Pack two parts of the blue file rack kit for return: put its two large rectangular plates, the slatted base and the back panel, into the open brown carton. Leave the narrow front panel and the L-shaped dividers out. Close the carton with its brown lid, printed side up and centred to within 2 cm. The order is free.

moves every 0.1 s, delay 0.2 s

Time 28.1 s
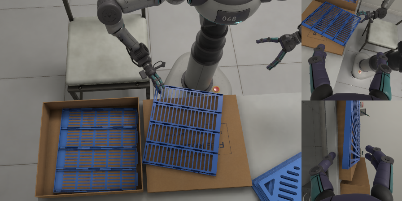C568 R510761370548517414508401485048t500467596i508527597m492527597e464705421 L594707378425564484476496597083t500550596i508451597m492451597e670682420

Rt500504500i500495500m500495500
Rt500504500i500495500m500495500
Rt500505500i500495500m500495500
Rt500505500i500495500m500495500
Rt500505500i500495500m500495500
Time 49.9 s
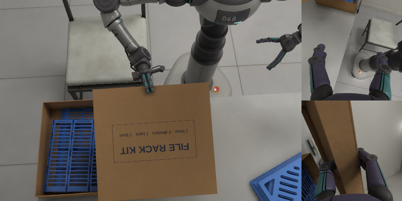C568 R495709345521465409487407533000t500492593i508502596m492502595e463699429 L594707378425564484476496597083t500550596i508451597m492451597e670682420

R454500498500500498500
R455500498499500497500
R455500498499500497500
R455500498t500515492i500481485m500481486
R455501498500500498500
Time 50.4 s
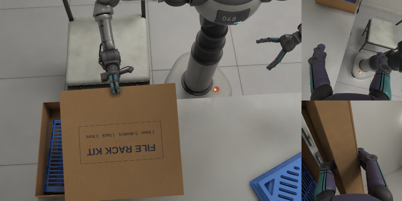C568 R469709344520464409484407533000t500492593i508502596m492501595e462700433 L594707378425564484476496597083t500550596i508451597m492451597e670682420

R455501498500500497500
R454501498
R457500498499501498500
R474499499
hold
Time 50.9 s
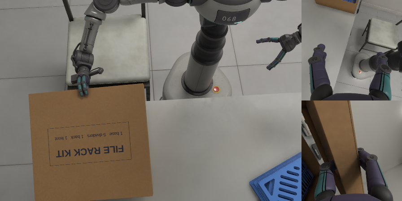C568 R444710343519464408480407532000t500492593i508502595m492501595e464699421 L594707378425564484476496597083t500550596i508451597m492451597e670682420

R498499501
R499499500500500500500
R500499500t500515493i500480485
hold
R501501501
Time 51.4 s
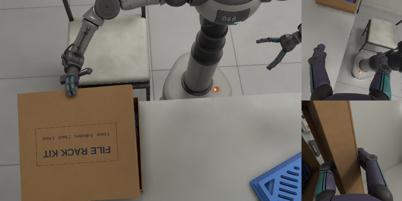C568 R440710343518464408480407532000t500492593i508502595m492501595e464699419 L594707378425564484476496597083t500550596i508451597m492451597e670682420

R501508501
R501515501500499500500
R501517501
R501517501500499499500
R502514503
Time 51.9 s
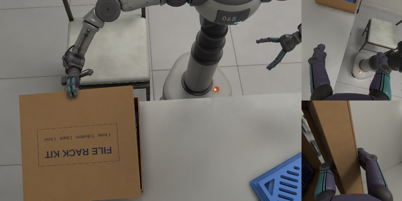C568 R440714343519465408479407531000t500492593i508501595m492501595e465701416 L594707378425564484476496597083t500550596i508451597m492451597e670682420

R503510504
R504505507
R505502508
R505502507500500501500
R504503505499500502500
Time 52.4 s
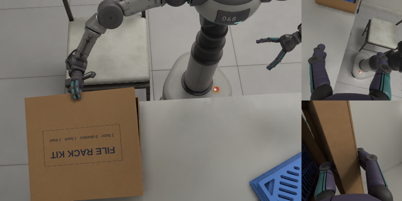C568 R441720345519465408478407531000t500492593i508501595m492501595e465702416 L594707378425564484476496597083t500550596i508451597m492451597e670682420

R504505503499499503500
R505507502499499503500
R505507501498500503500
R505508501498500504500
R504508501499500504500
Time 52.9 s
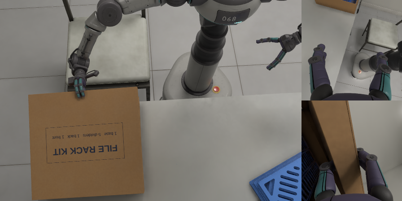C568 R444723347521465409483407532000t500492593i508501595m492501595e465703416 L594707378425564484476496597083t500550596i508451597m492451597e670682420

R504509502499500503500
R501510503
R499512503
R498513504500500499500t500514494i500480484m500481485
R498512504
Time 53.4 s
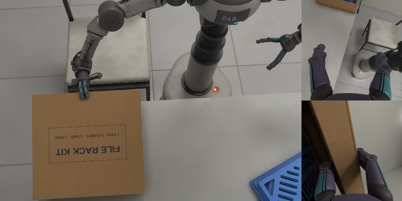C568 R445729348523465409488407533000t500492593i508501595m492501595e467707413 L594707378425564484476496597083t500550596i508451597m492451597e670682420

R499507503
hold
hold
hold
R500501499507501502500t500508497i500490493m500490494
